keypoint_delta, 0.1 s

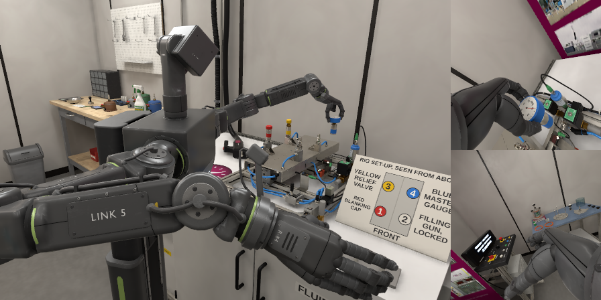R 163 246 331, 79 43 44, 48 0 -88, 81, tips 13 -10 103, 18 89 104, 3 90 105, -11 90 102, -24 88 86. L 487 315 1334, 16 99 4, -94 17 -30, 43, tips 14 -9 105, 20 -65 105, 6 -64 105, -9 -36 47, -18 -35 42. Base. Camera 650, 0 33 94, 100 0 0

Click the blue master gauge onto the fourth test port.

R500500500500500499500500499t500500500i500500500m500500500r500500500l500500500 L495497569515498507482502511t502475495i499512498m500511497r500501500l500500500 B500500500
